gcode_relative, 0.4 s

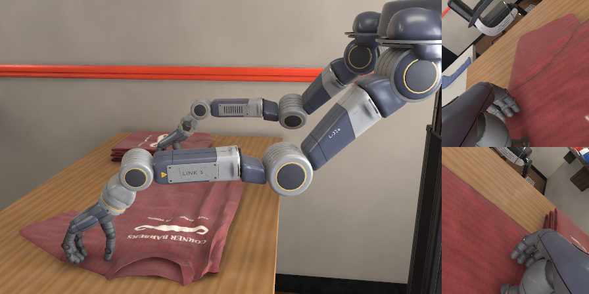R 692 -311 816, 0 0 -100, 100 -4 0, 41, tips 15 19 124, 21 75 125, 4 75 125, -13 76 121, -28 78 109. L 718 290 816, 0 0 -100, -100 4 0, 41, tips 15 -19 124, 21 -75 125, 4 -75 125, -13 -76 122, -28 -78 110. Base. Camera 339 1116 1309, 12 -95 -28, -99 -12 0

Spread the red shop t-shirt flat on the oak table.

T1 G91 G1 X-0.5 Y0.6 Z-3.3 A0.0 B0.0 C0.0 S42.0
T2 G91 G1 X0.3 Y-0.1 Z-5.0 A0.0 B0.0 C0.0 S41.8
